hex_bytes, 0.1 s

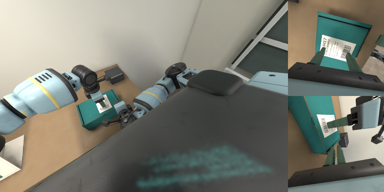R -148 453 285, -49 42 76, -23 -91 35, 8. L -254 473 318, -6 99 8, 56 10 -82, 66. Base. Camera 586, 0 80 60, 100 0 0

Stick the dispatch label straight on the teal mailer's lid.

8008607D48008008009007F67FA76380080080009A800800800
